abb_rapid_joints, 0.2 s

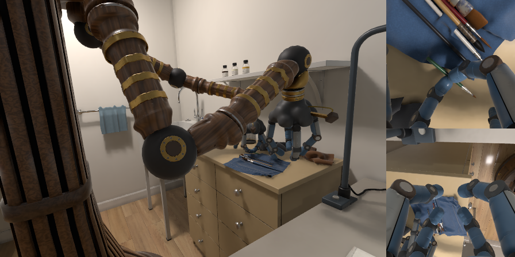R joints 85 24 -73 116 35 -108 -130, 575 -404 284, 21 14 -97, -69 72 -5, 40, tips 0 -30 179, 30 0 179, 0 30 178, -30 0 179. L joints 3 63 -91 57 67 -74 57, 732 -85 169, 0 0 -100, -100 -1 0, 0, tips 0 9 164, 132 0 169, 0 -9 164, -127 0 171. Torso joints 463. Base. Camera 0 -781 494, 48 86 -18, 86 -50 -7
T_ROB_R: MoveAbsJ [85.1,23.7,-73.2,116.2,34.6,-107.8,-129.8], vmax, fine, tool0;
T_ROB_R: g_MoveTo 40.2;
T_ROB_R: Set_thumb [0.0,-29.7,179.0];
T_ROB_R: Set_index [29.9,-0.3,178.8];
T_ROB_R: Set_middle [0.4,30.2,178.4];
T_ROB_R: Set_ring [-29.9,-0.2,178.7];
T_ROB_L: MoveAbsJ [3.4,62.6,-91.2,56.6,66.7,-74.3,57.5], vmax, fine, tool0;
T_ROB_L: g_MoveTo 0.0;
T_ROB_L: Set_thumb [0.0,9.1,163.6];
T_ROB_L: Set_index [132.3,0.0,168.8];
T_ROB_L: Set_middle [0.3,-8.9,163.7];
T_ROB_L: Set_ring [-126.9,-0.4,171.4];
Set_torso [462.7];
Set_base [0.0,0.0,0.0];

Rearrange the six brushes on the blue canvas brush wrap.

T_ROB_R: g_MoveTo 40.1;
T_ROB_R: Set_thumb [0.0,-30.4,178.8];
T_ROB_R: Set_index [29.8,-0.3,178.8];
T_ROB_R: Set_middle [0.4,30.0,178.4];
T_ROB_R: Set_ring [-30.1,-0.2,178.5];
T_ROB_L: MoveAbsJ [3.4,62.8,-91.2,56.7,67.0,-74.5,57.5], vmax, fine, tool0;
T_ROB_L: Set_thumb [0.0,4.8,160.4];
T_ROB_L: Set_index [133.4,0.0,168.0];
T_ROB_L: Set_middle [0.3,-2.6,159.4];
T_ROB_L: Set_ring [-121.7,-0.4,174.3];
Set_base [0.2,-0.1,0.0];
